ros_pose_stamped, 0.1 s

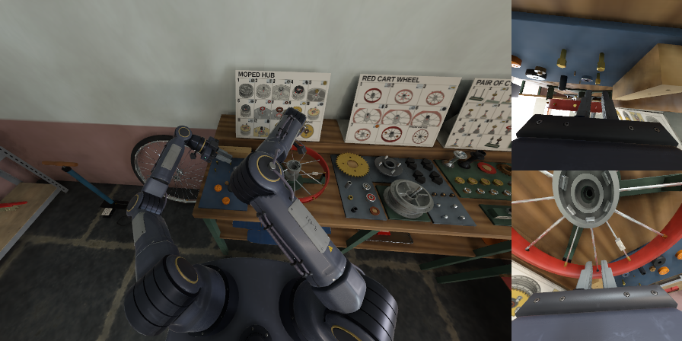R 589 -17 96, 14 25 -96, -87 49 0, 16. L 598 183 48, 1 -82 -57, 100 1 0, 18. Base. Head 5 52. Camera 48 8 679, 61 5 -79, 9 -100 0
right_pose: {position: {x: 0.5890, y: -0.0175, z: 0.0964}, orientation: {x: -0.498, y: 0.855, z: 0.073, w: 0.123}}
right_gripper: {position: 0.0160}
left_pose: {position: {x: 0.5982, y: 0.1831, z: 0.0482}, orientation: {x: 0.623, y: 0.631, z: -0.326, w: 0.328}}
left_gripper: {position: 0.0180}
base: {forward: 0.0000, left: 0.0000, turn_left: 0.000}
head: {pan: 0.087, tilt: 0.906}

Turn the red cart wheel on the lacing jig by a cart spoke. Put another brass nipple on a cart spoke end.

right_pose: {position: {x: 0.5916, y: -0.0143, z: 0.0829}, orientation: {x: -0.502, y: 0.853, z: 0.073, w: 0.123}}
left_pose: {position: {x: 0.5978, y: 0.1840, z: 0.0320}, orientation: {x: 0.623, y: 0.631, z: -0.326, w: 0.329}}
base: {forward: 0.0000, left: -0.0001, turn_left: 0.000}
